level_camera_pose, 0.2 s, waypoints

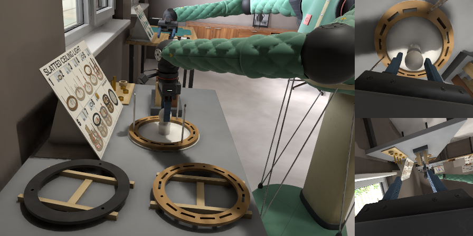R -43 286 1740, -8 42 -90, 100 -1 -9, 66. L -9 421 970, 1 100 0, -18 0 98, 56. Camera 1259, 3 41 91, 100 -8 0
R489571685492542410600499491066 L498605493501600500482500598056

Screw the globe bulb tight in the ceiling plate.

L497605493501600500440500580056
